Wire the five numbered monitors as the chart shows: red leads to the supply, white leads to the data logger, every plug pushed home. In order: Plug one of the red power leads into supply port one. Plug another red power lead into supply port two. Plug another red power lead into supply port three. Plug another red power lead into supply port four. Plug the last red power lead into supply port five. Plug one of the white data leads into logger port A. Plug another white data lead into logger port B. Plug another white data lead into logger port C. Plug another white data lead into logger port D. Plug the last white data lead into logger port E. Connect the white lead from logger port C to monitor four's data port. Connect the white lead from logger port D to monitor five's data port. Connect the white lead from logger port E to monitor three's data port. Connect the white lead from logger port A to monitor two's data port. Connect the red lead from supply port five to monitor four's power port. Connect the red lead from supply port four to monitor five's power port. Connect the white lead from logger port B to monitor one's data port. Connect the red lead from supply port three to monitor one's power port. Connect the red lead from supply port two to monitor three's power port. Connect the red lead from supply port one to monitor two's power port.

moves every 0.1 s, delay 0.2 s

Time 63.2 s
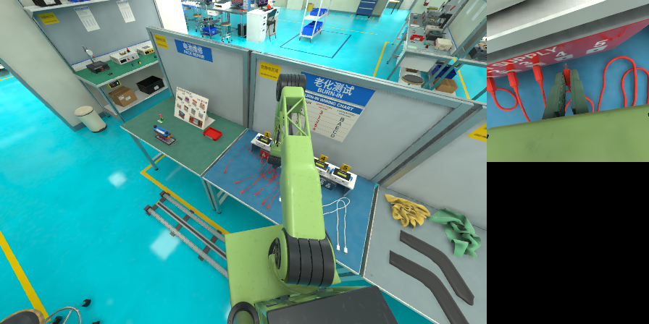C552 R572767450527587542584501445011e557598439 E490552

hold
R501500501500500499500
R502500503
R503500504
R503500504
R503500504
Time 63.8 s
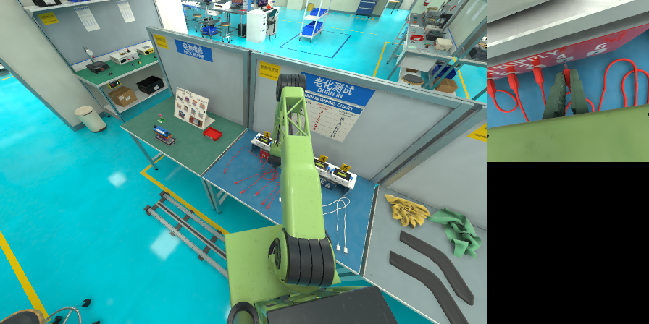C552 R573767451528587542584500445011e557598439 E490552

R503500504
R503500505
R503500506
R504500507
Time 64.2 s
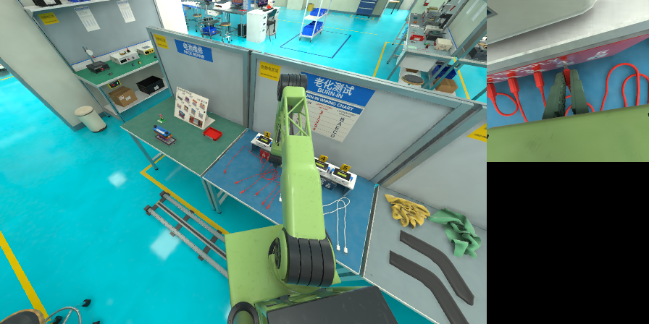C552 R574767452527587541584500445011e558598439 E490552

R505500508
R505500509
R504500507
hold
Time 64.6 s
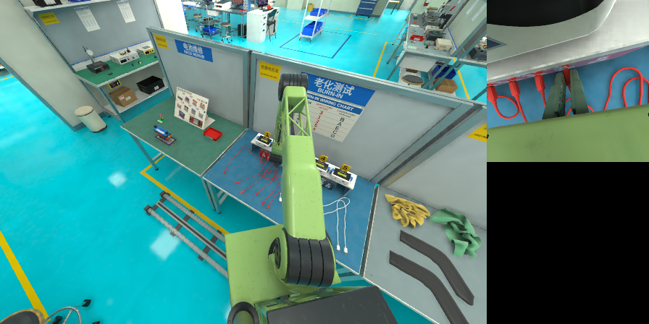C552 R575767453527587541584500445011e559597439 E490552

R504500507
R503500506
R502500504
R501500503
R501500502
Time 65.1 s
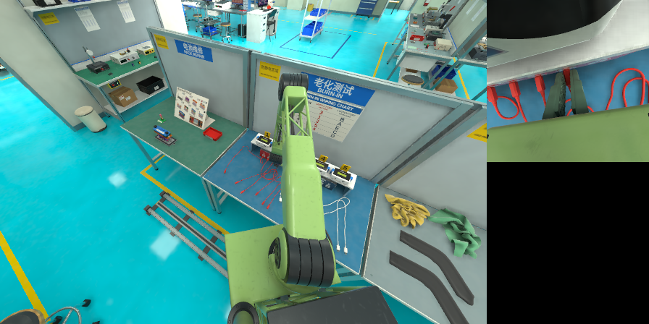C552 R575767453527587541584500445011e559597439 E490552

hold
hold
R500500500500500500500
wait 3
R500500500500500500510
hold
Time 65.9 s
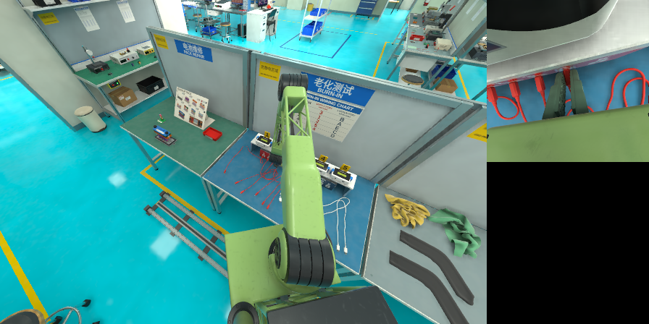C552 R575767453527587541584500445011e559598439 E490552

hold
hold
R500498499
R498493497
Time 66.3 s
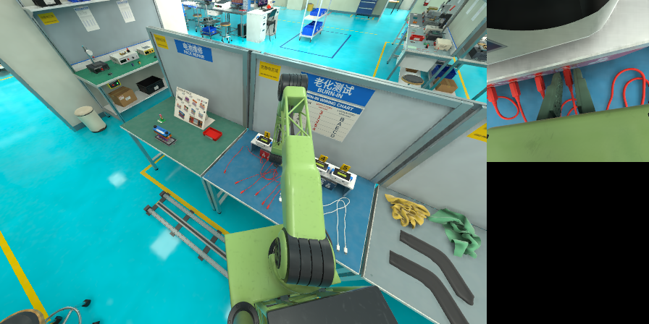C552 R575767453527587541584500445021e559598439 E490552

R493487494500499500500
R485483490500495499500
R477481485500489500500
R470482483500483500500
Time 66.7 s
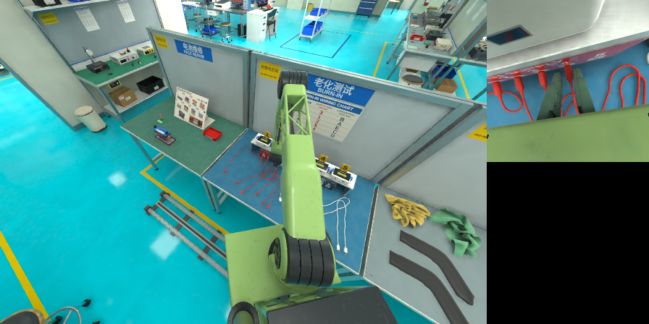C552 R573763451527587542584500446021e557595438 E490552

R467485485500479500500
R467492489500474500500
R469498491500471500500
R472501490500470501500
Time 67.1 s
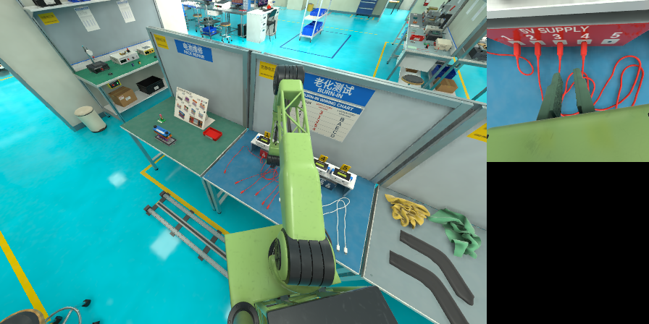C552 R559756445515587548596499472021e552588437 E490552

R472501489500470501500
R473502485500470501500
R474502482500469501500
R475502479500469501500
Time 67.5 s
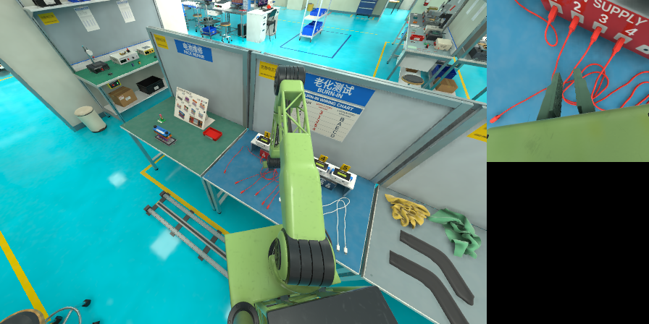C552 R546756440492587549599499517021e552589437 E490552

R477502475500470500500
R479502471500470500500
R481501469500469501500
R484501466499469501500
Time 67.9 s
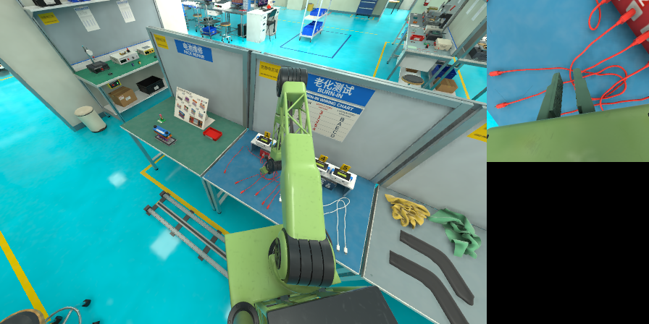C552 R535757429471587541580499560021e556591437 E490552

R486502463499470500500
R490502462500470500500
R494502461500469501500
R497502458499469501500
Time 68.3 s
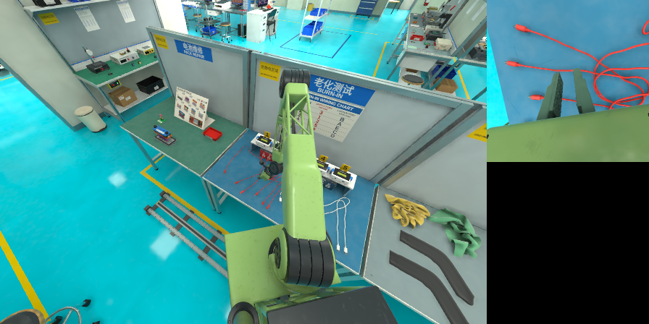C552 R528757414456587523545499589021e559593438 E490552

R500502457499470500500
R504502457499470500500
R508502458499469500500
R512502459500469500500
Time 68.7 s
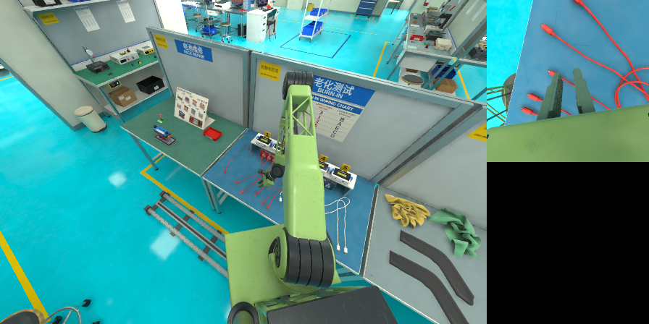C552 R527757396450587501500499600021e564595438 E490552

R515502460500470500500
R518503463499472499500
R519503468499474499500
R518505473499476500500
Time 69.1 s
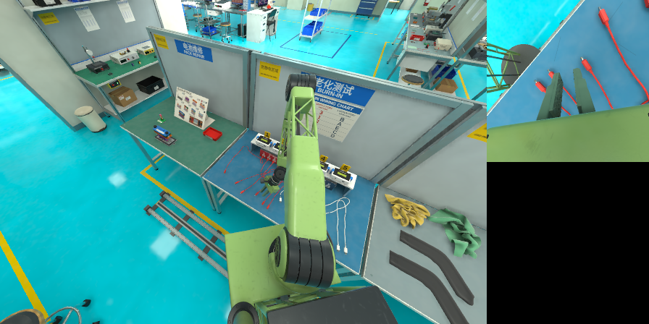C552 R532758378454587479456499590021e568598438 E490552

R518506477499478500500
R516507482500480499500
R513507488500485499500
R509506493500491499500
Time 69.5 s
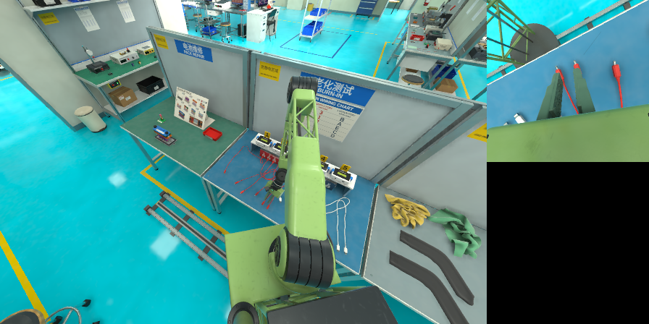C552 R540760366464586464428499569021e570601438 E490552

R505503497500495500500
R502501498499497500500
hold
hold
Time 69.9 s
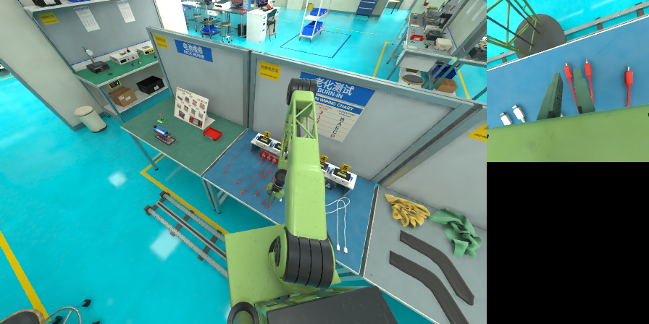C552 R543762363470587460419499559021e570603438 E490552

hold
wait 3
R499505498
R498509496501499500500
R498513495
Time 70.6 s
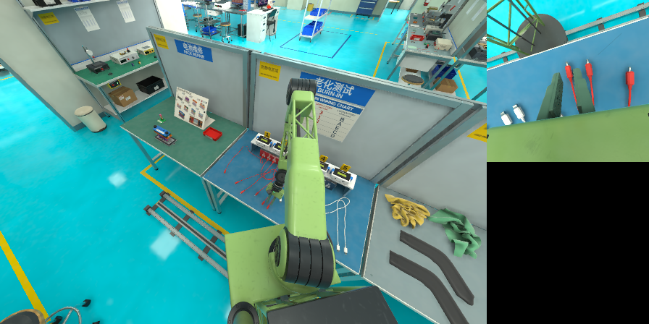C552 R543762363470586459419500559021e570603438 E490552

R498514495500499499500
R498514497
R498512498
R500510499
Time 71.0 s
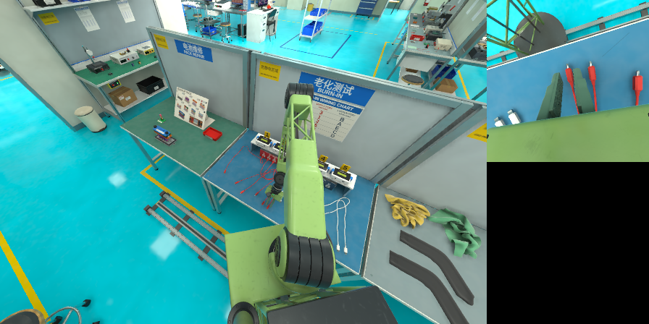C552 R542767361471587459418500558021e569610440 E490552

R501508501
R500506501
R500505500
R500504499
